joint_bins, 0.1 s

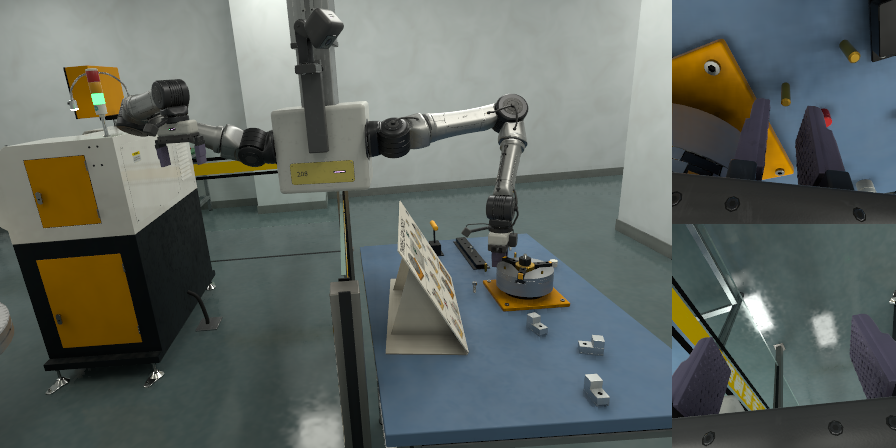R joints 145 67 -119 124 -61 98 -126, 364 -325 463, 0 0 -100, 0 -100 0, 94. L joints 58 109 -111 123 65 -42 -88, 158 543 57, 0 0 -100, -93 37 0, 24. Torso joints 406. Base. Camera 1501 273 628, -94 -16 -30, -14 99 -9

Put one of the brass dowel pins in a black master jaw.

128 128 128 128 128 128 128 255 127 125 123 129 119 131 137 65 128 128 128 128
